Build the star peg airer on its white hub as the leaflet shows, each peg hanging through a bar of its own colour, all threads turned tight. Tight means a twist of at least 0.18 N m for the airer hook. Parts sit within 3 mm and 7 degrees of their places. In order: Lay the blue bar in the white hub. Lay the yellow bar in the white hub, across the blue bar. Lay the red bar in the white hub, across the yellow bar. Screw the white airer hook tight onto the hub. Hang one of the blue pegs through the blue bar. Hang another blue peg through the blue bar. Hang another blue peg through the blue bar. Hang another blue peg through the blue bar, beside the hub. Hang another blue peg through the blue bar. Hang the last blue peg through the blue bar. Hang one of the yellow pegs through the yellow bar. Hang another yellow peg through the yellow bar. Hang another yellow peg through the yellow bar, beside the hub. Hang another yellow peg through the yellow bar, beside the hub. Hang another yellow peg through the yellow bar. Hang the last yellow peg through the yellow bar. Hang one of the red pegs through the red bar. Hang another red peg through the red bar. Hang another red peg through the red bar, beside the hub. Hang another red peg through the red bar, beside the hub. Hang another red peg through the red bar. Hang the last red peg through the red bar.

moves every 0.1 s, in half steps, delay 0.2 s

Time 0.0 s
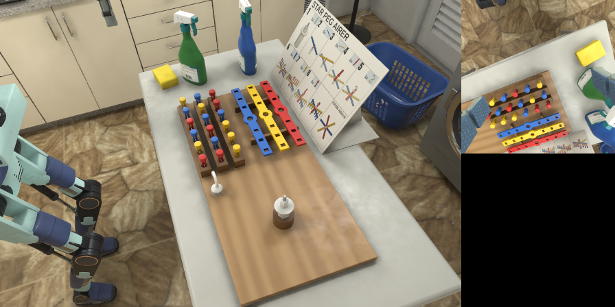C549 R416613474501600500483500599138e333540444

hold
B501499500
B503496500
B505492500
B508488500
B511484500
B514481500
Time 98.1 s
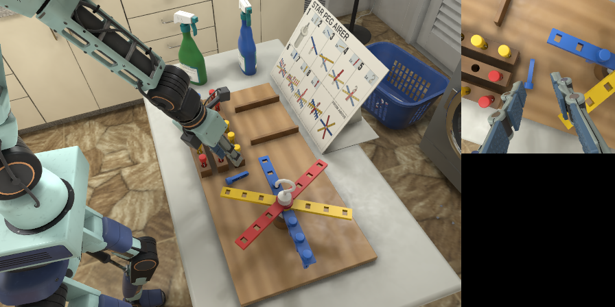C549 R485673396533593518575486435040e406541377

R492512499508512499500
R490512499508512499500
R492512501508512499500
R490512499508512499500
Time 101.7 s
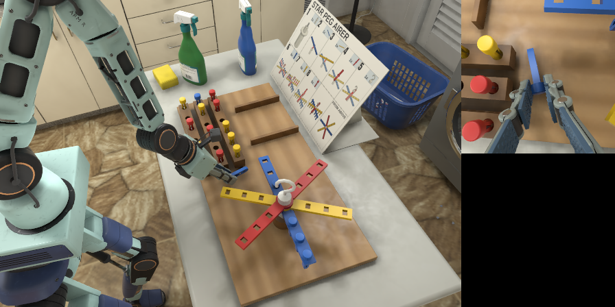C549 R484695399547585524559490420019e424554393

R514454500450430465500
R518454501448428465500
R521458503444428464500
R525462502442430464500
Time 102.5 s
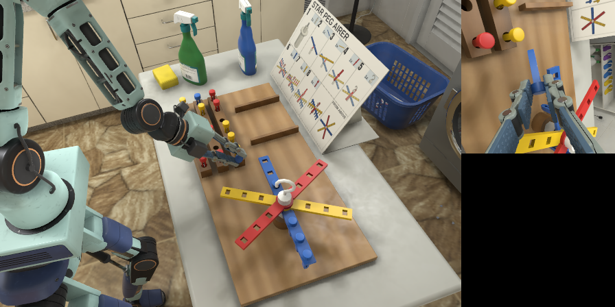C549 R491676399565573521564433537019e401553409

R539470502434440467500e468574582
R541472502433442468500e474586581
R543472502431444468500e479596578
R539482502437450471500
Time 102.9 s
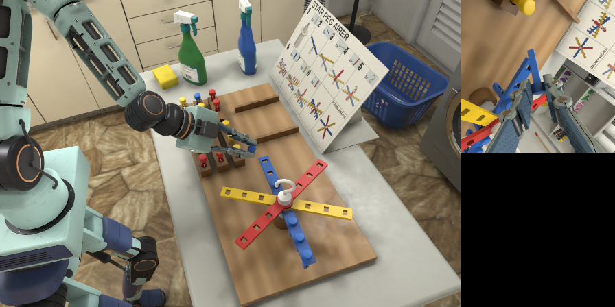C549 R500668400574565518512461591019e392570429

R531500504450462477500
R518510501467478485500
R508506499487490494500
R500502498498498498500
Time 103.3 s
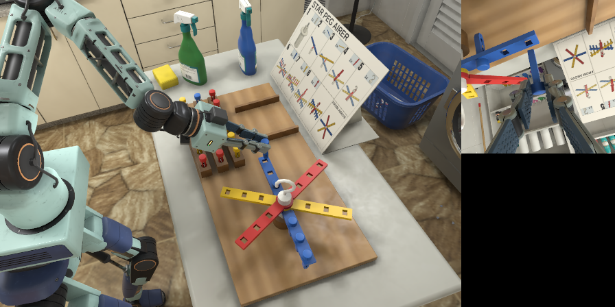C549 R507666400579559517482497598019e391586440

hold
hold
R498500502499496504500
R497500505497492508500
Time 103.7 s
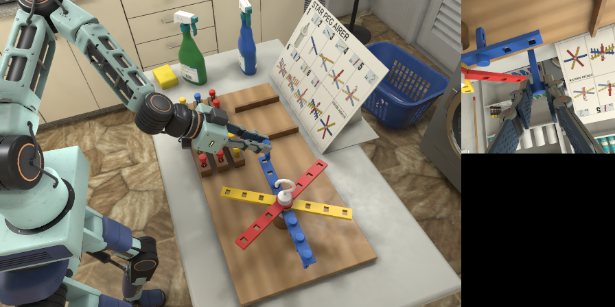C549 R507667400580558517479500598019e391591442

R497500505497492508500
R496500503499494506500
R498500500499496504500
hold
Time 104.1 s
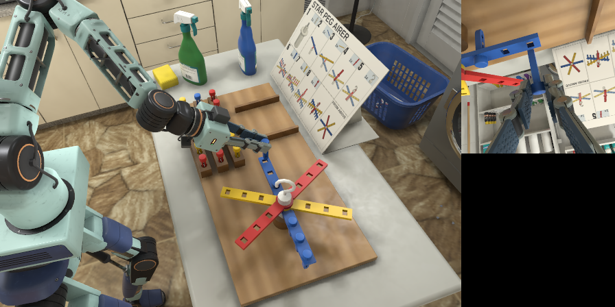C549 R506667401576562520474501597019e393587440

hold
R500504502
R500508502500498500500
R500510502
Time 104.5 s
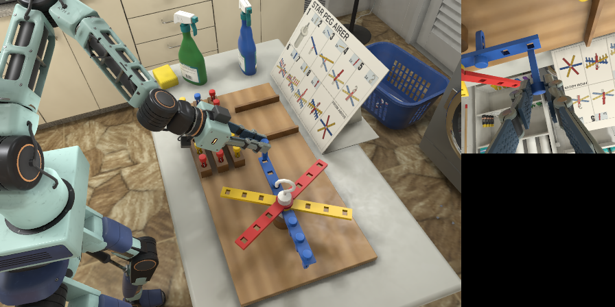C549 R506667401575563520473501596019e394586440

R500512500
R500514500
R500514500
R500520500
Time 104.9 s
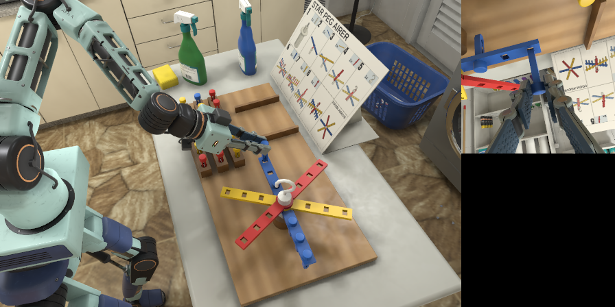C549 R506670401575563521472501596019e395589441

R500528500
R500530500
R500530500
R500530498
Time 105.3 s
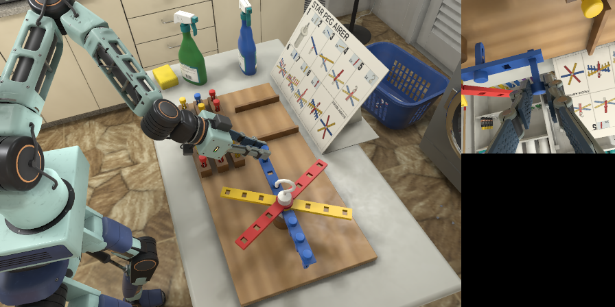C549 R506675401575563521472501596019e397594443

R500528498
R500516500
hold
hold
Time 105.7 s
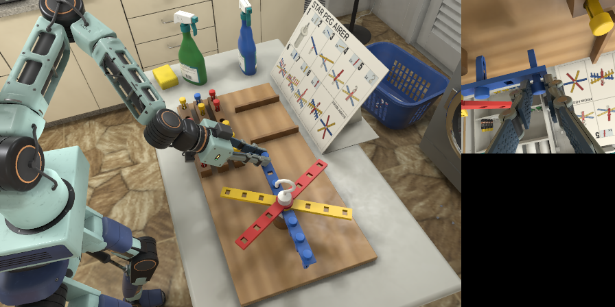C549 R506681401575563521472501596019e399599444

hold
R500500500500500500517
hold
hold
hold
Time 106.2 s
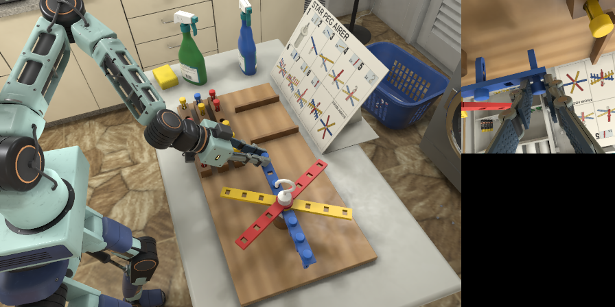C549 R506681401575563521472501596027e399599444

R500494500
R497468505505504505500
R492440513510512513500
R475442538515520522500
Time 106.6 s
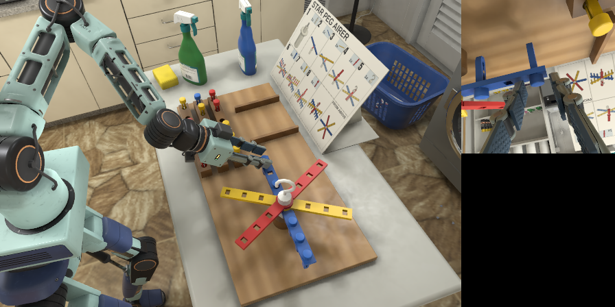C549 R506680401574564521473501596036e399599444

R457464567521526529500
R449484580521532533500
R449500580519534534500
R458504569516530528500e510406402
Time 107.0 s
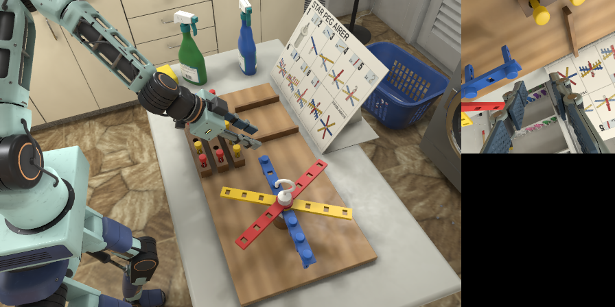C549 R499669412565573519490484598036e389574433

R468502555513526520500e521436422
R476498546511522517500e504478471
R476502544511520517500
R467506553511526523500
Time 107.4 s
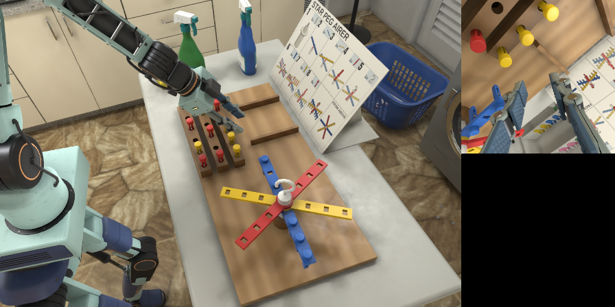C549 R491670426554583515516473595036e387554414

R457508567513536530500
R449508580513546534500
R446508587511550535500e467572562
R444510589509550533500e483566551
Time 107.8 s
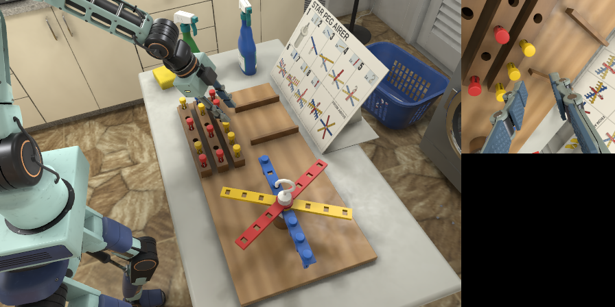C549 R483670439541591511542471586036e380562423

R442514589507552533500e498558541
R443516591505552532500e509554535
R447522591502548530500e519552532
R450532584502546528500
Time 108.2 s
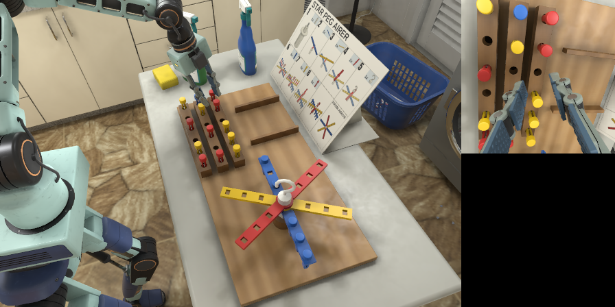C549 R471673459520598504577481561036e375577435

R460548569500540524500
R473556547499530518500
R487554524501516510500
R497540507
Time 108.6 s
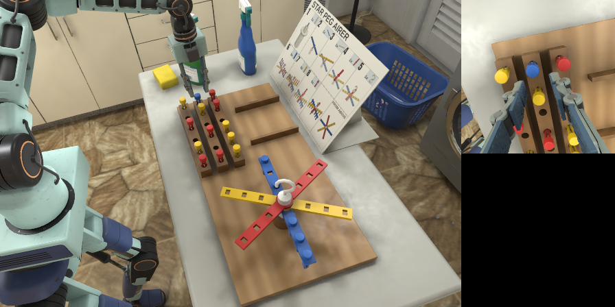C549 R461681475502600499594498533036e380588442

hold
R500504500
hold
hold
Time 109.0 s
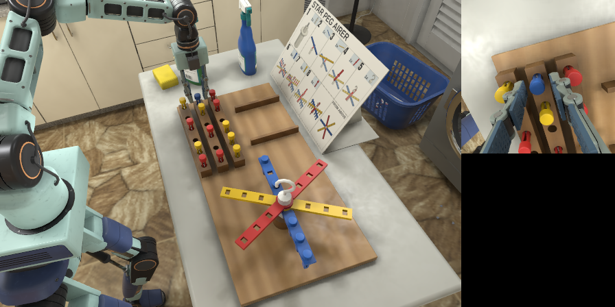C549 R460688477500600500596500529036e383593444

R500500500500500500464
hold
hold
hold
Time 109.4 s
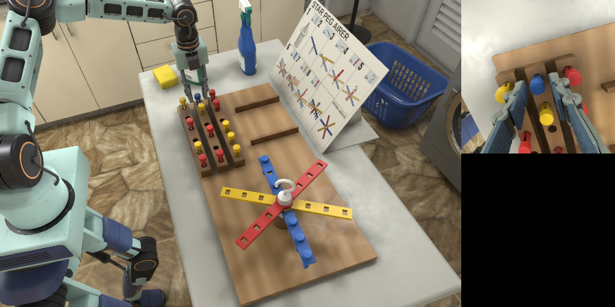C549 R460688477500600500596500529025e383593444

hold
hold
R500488500
R500458500e493486495
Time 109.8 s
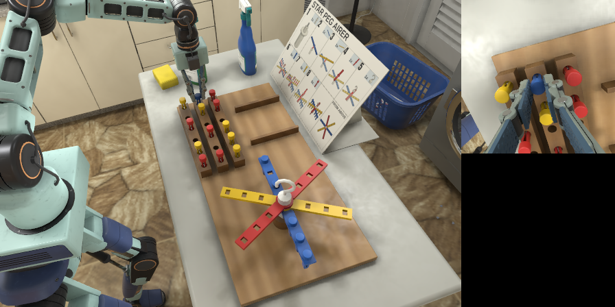C549 R460688477500600500596500529019e383593444

R503430495e494474489
R513420480e501462482
R526424458e511458480
R541446435e519464481
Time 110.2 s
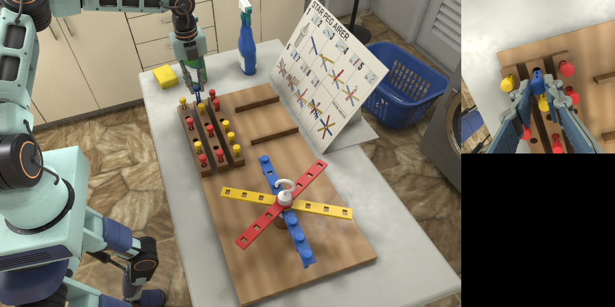C549 R461677476500600500596500529019e382590442

R551468420500502500500e528472484
R554482413e534476485
R554486413e538480486
R556488411e540484486
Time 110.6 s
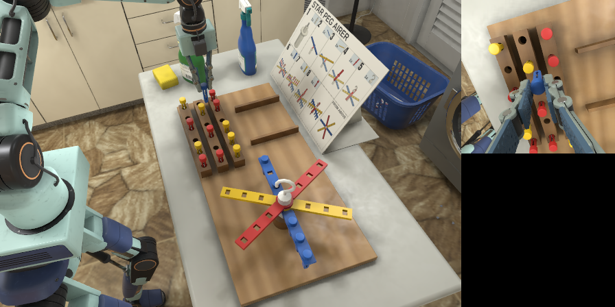C549 R471666458500600501596500528019e387580437

R554490411e544488485
R552492413498502500500e546490485
R554492415e550490482
R554490415e552492482
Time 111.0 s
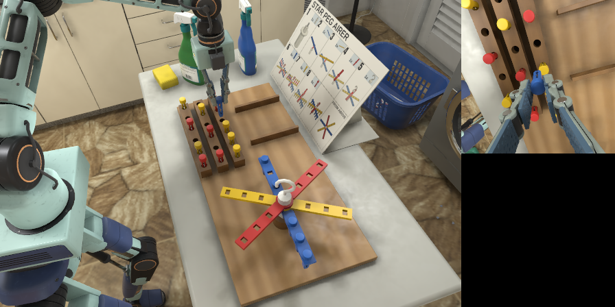C549 R483664438500600500596500528019e397577434

R554490413e552494480
R554492413e555494478
R554492413e557496473
R554490413500502498500e558498471
